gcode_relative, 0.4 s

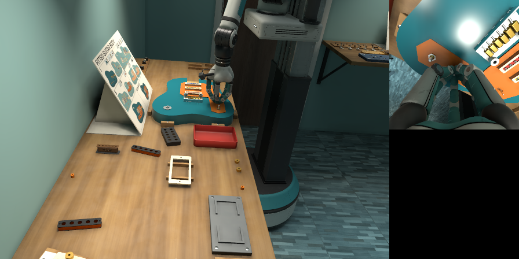R 357 426 61, 0 0 -100, -37 -93 0, 3, tips 0 -8 145, 8 -3 145, 5 8 146, -6 9 145, -9 -3 146. Base. Camera 600 1634 600, -11 -87 -49, -99 9 7

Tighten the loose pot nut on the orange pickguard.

G91 G1 X0.5 Y0.1 Z4.9 A-0.1 B0.2 C16.0 S10.2
M100 (thumb) 0.0 -13.4 4.4
M100 (index) 15.5 -5.0 6.5
M100 (middle) 10.4 13.7 7.0
M100 (ring) -8.1 11.3 6.7
M100 (little) -14.4 -4.8 6.2
